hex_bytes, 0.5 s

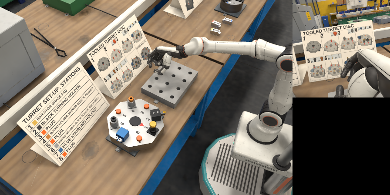R 26 1076 1050, -56 74 -37, -55 0 83, 11, tips 24 43 154, 25 89 157, 9 61 105, -14 57 94, -30 55 84. Base. Camera 1223, 0 78 62, 100 1 0

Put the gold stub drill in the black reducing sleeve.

3CDA7F46F66CA6B96BEEC80081081180182380F8017FF80C80480081D800800800800800800
